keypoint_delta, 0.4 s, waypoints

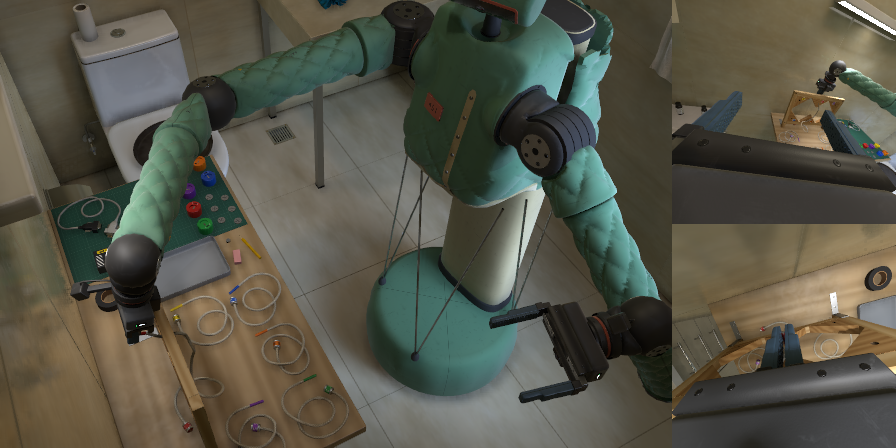R -372 1088 646, -22 97 -8, -41 -1 91, 5. L 260 889 489, -97 7 -22, -22 -6 97, 110. Camera 1343, 0 77 64, 100 0 0

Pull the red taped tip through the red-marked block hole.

R483481576410465506424465499 L500500500500500501500499501
